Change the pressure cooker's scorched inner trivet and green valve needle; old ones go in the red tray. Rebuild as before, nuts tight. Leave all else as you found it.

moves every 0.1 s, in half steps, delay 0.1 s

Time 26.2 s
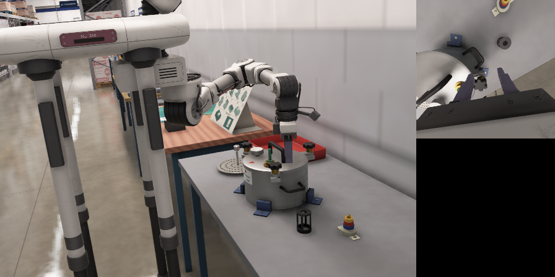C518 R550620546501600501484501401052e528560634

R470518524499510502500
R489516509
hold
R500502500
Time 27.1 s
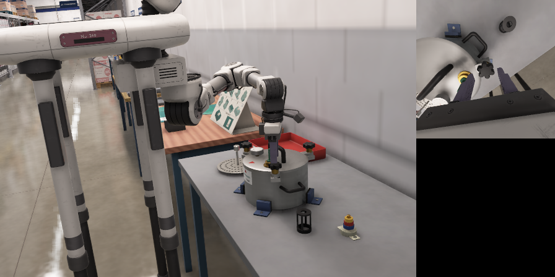C518 R543624553500600500475500403052e520564641

R500532500
R500520500
hold
R500500500
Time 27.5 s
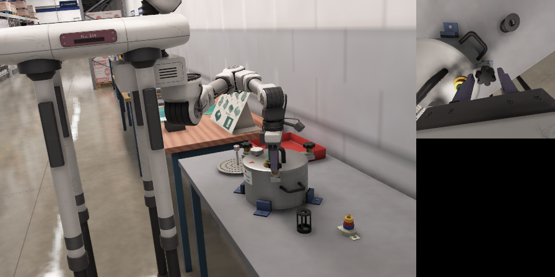C518 R543630553500600500475500403052e520566641

R500500500502500499460
R500500500502500501460
R500500500500502500460
R500500500500500500460
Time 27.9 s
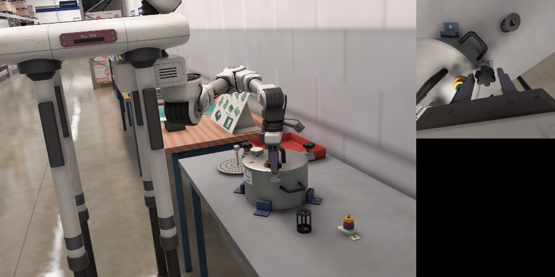C518 R543630553500600501475501403043e521566640

R500500500500500500490
R500500500500500500490
R500500500500500500490
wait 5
R500500500500454500500
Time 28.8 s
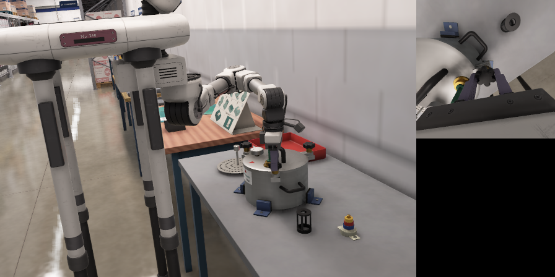C518 R543630553500600501475501403038e521566640

R500498500500408500500
R500498500501390498500
R500498500501388498500
R500498500501386498500
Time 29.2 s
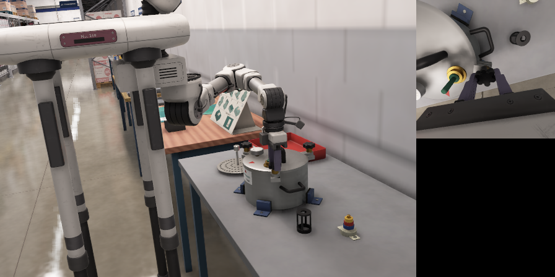C518 R543630553499600501538501407038e520562640

R500498500501386498500
R500498500501388498500e498488499
R500498500501388498500
R500498500502388499500
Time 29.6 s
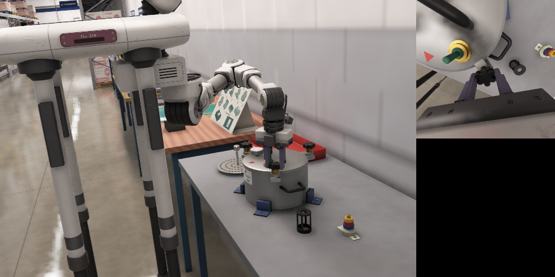C518 R543630553499600500594501466038e520559640

R500498500502388499500
R500498500502388499500
R500498500502388501500
R500498500502386501500
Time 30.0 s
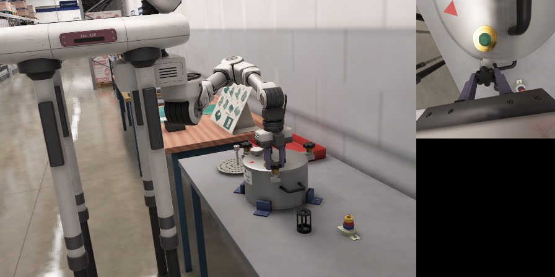C518 R543630553500600500593500538038e519556639

R500498500502386501500
R500498500502388501500
R500498500502388501500
R500498500502388501500e502482492
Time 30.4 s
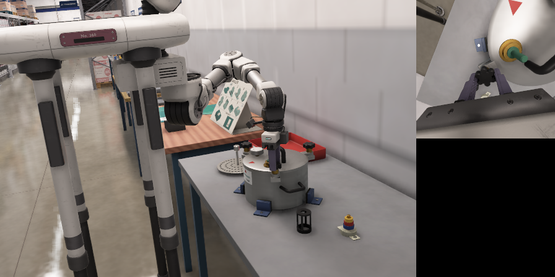C518 R543630553500600500524500597038e518549638

R500498500502388501500
R500498500502386501500e503506503
R500498500502386501500e505514504
R500498500499388502500
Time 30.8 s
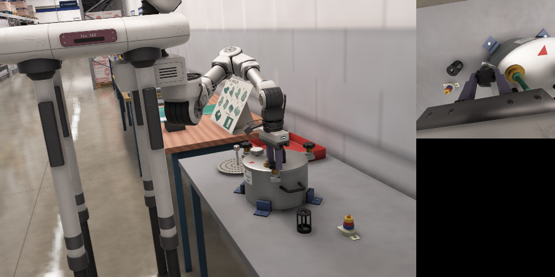C518 R543629553501600500453500588038e518549638

R500498500499396502512
R500498500499434502500
R500498500499474502500
hold
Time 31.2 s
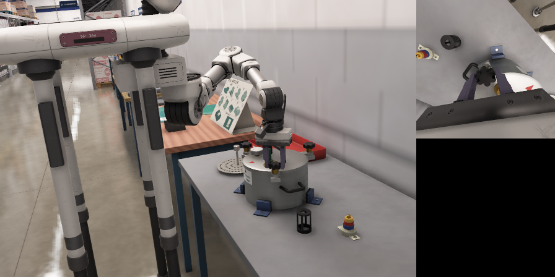C518 R543629553501600500407500537048e518547637

R500500500500508500500
R500500500500550500500
R500500500500594500500
R500500500500614500500
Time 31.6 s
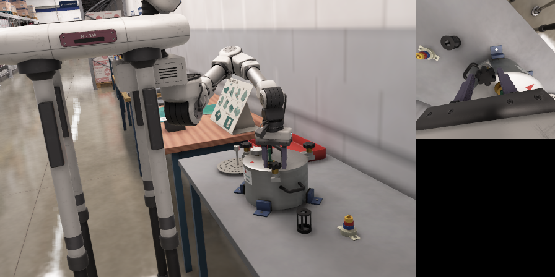C518 R543629553500600500413500549050e518548637

R500502500500616500500e504530507
R500502500500616500500
R500500500500618500500
R500500500500618500500
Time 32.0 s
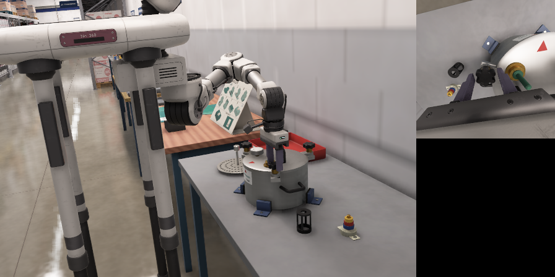C518 R543629553500600500479500598050e519553639

R500500500500616500500
R500500500500616500500
R500500500500618500500e503526503
R500500500500618500500
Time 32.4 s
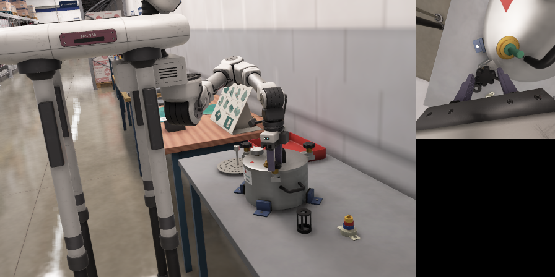C518 R543629553500600500570500572050e520559640

R500500500500618500500
R500500500500618500500
R498500499500616500500
R498500499500616500500
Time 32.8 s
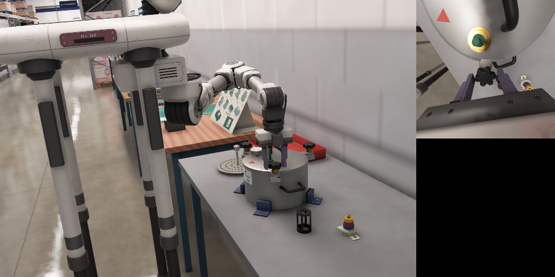C518 R543629553500600500600500492050e520563640

R500500500502618501500
R500500500502618501500e506520500
R500500500499616502500
R499500502499616502500
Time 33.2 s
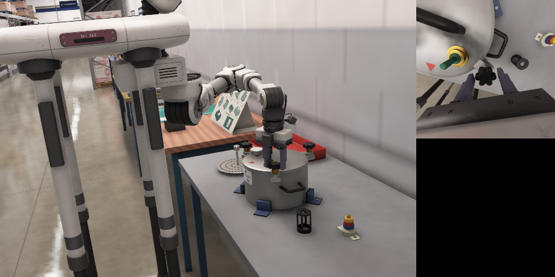C518 R543629553500600501558501419050e521566640

R500500500500618500500
R500500500500618500500
R500500500500618500500
R500500500500616500500
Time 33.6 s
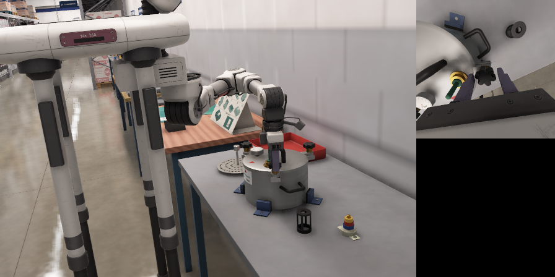C518 R543629553500600501486501401050e521568641

R500500500500608500460
R500500500500570500460e499512502
R500500500500526500460
hold
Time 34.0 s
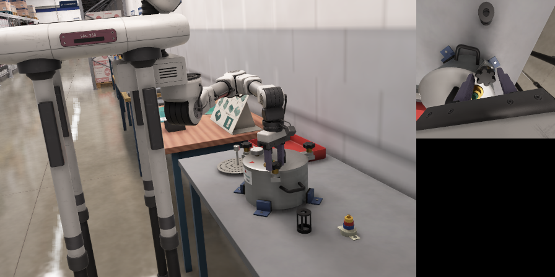C518 R543629553500600501423501436050e521571641

R500500500500500500490
R500500500500500500490
R500500500500500500490
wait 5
R500500500500450500500
R500500500500402500500
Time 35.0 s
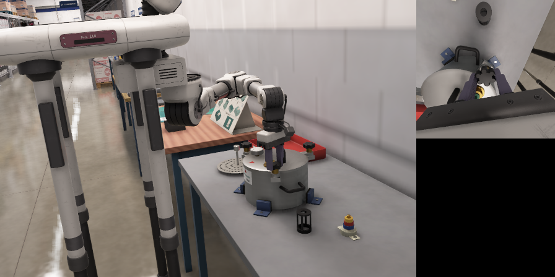C518 R543629553500600501422501437039e521571641

R500500500500384500500
R500500500500384500500e501492498
R500500500500382500500
R500500500500382500500
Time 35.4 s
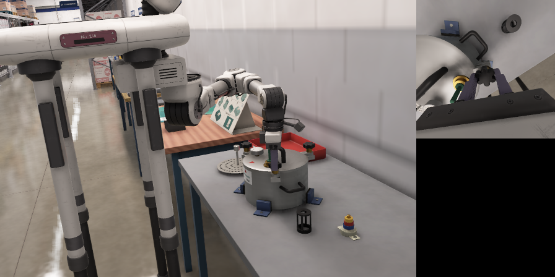C518 R543629553500600501489501401039e521568641

R500500500500382500500
R500500500500384500500
R500500500500384500500
R500500500500382500500
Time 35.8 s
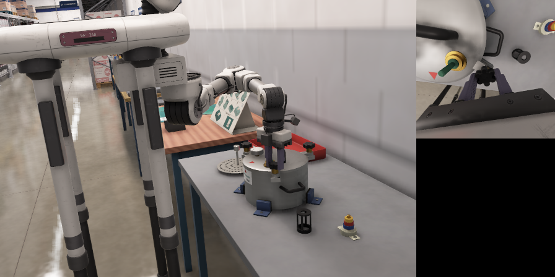C518 R543629553500600500569500428039e520565640

R500500500502382501500
R500500500502382501500
R499500502500382500500e497486495
R499500502500382500500
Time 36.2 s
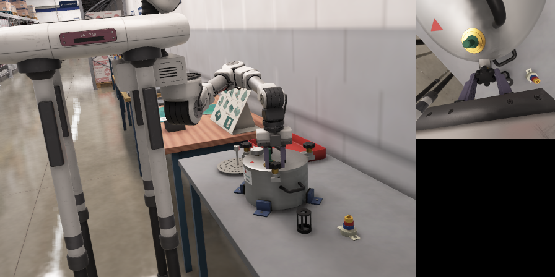C518 R543629553500600500598500518039e520560640

R499500502500384500500
R500500500502384501500
R500500500502382501500
R500500500500382500500e500484494
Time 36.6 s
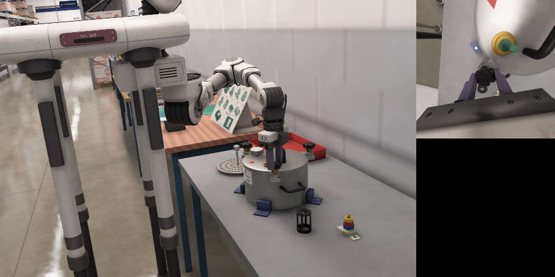C518 R543629553500600500559500581039e519557640

R500500500500382500500
R500500500502382501500
R500500500502382501500
R500498500500384500500
